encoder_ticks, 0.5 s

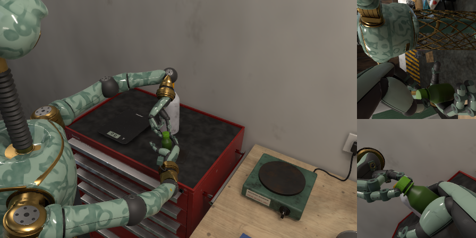R joints 75 -10 59 45 -118 42 125, 414 217 171, -47 88 10, 88 47 0, 52, tips 13 7 104, 18 71 105, 3 71 105. L joints 97 43 89 49 -33 -108 -151, 426 188 220, 27 -62 -73, 91 42 -2, 10, tips 14 -23 104, 13 -54 105, 5 -37 54. Torso joints 834. Camera 287 -627 867, 18 79 -58, 98 -21 2
2906,1935,2724,2562,702,2524,3475,52,13,7,104,18,71,105,3,71,105,3155,2539,3059,2606,1669,821,330,10,14,-23,104,13,-54,105,5,-37,54,834

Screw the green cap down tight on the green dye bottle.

2906,1936,2725,2565,702,2522,3473,52,12,7,104,18,72,105,3,72,105,3158,2594,3059,2698,1677,894,385,0,14,-29,103,14,-48,103,5,-37,53,834
